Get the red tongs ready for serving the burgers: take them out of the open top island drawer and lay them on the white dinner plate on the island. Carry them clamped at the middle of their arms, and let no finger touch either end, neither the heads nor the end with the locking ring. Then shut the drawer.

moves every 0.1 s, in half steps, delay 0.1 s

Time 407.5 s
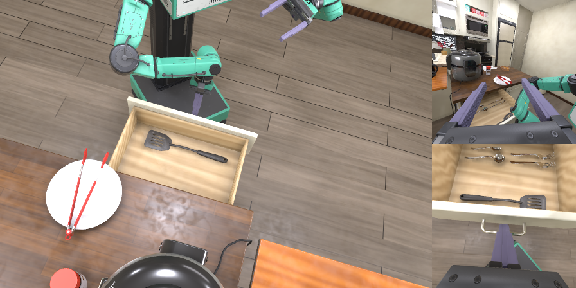C564 R516805425488588454403500526000e455737432 L562695438423507437437480575080e605744524

hold
hold
R499498503
R497498493
R492498477496498502500
R488500462494496501500
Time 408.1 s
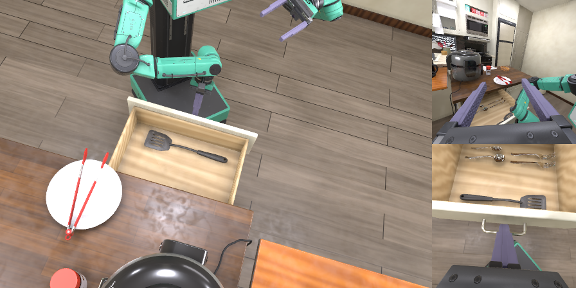C564 R516805424488588454403500526000e454737432 L562695438423507437437480575080e605744524

R484500452494494501500
R479498437492494501500
R478498423492492501500
R473498407489490500500
R468498394486490502500
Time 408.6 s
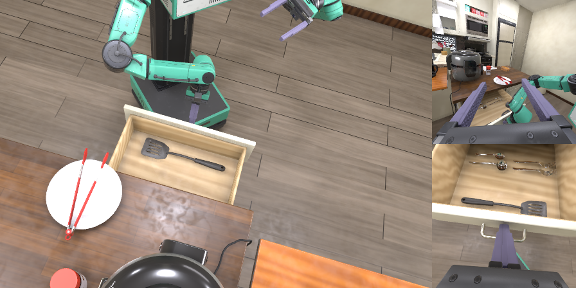C564 R512805411489586449402500521000e449734432 L562695438423507437437480575080e605744524

R466498386484490503500
R465498382486488502500
R465498382485488500500
R465496384483488501500
R466496386484488503500
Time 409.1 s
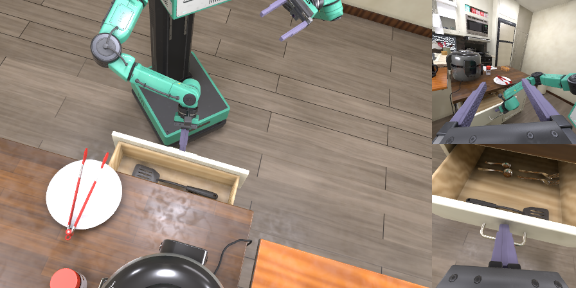C564 R504806382495579439401501510000e442729433 L562695438423507437437480575080e605744524

R466496391486488502500
R471496402487490501500e510494493
R474496415490494502500
R479496431492498501500
R482498449
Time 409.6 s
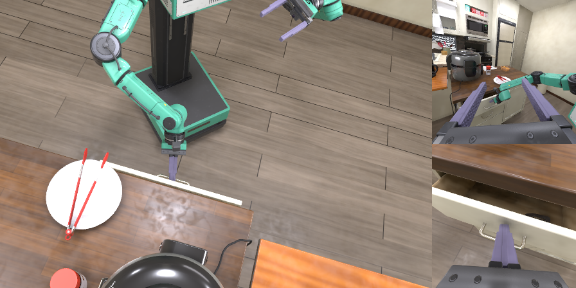C564 R497806355500572431400500501000e443728432 L562695437423507437437480575080e605744524

R486498462
R490498472
R492498475
R490498476
R492498482
